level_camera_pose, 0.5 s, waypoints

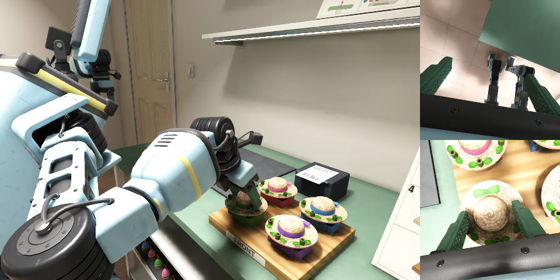R 88 322 544, 40 86 31, 61 0 -79, 66. L -453 202 1071, 0 100 0, 73 0 -69, 110. Base. Camera 407, 0 31 95, 100 0 0
R522581386540586531561500421066 L387550518500600500573500431110 B500500500

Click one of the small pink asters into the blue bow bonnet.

R521576389540586531561500421068 L387551518
